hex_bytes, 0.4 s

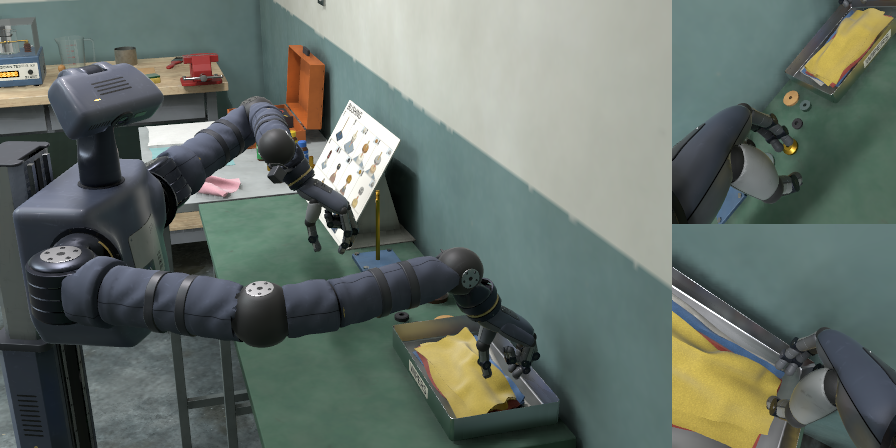R 258 765 1235, -8 100 2, 97 8 23, 33, tips 15 23 124, 23 71 126, 6 71 125, -10 40 66, -21 39 60. L -27 680 1572, -1 100 -5, -99 0 13, 33, tips 16 -22 125, 24 -71 126, 6 -71 126, -10 -40 66, -22 -39 59. Base. Camera 843, -1 37 93, 100 2 0

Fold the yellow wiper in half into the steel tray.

81070C8236CA7ED90B5688007AD800800855800800857800800800800800800800800800800800800800A69800800800800800800800800800800800800800800800800800800
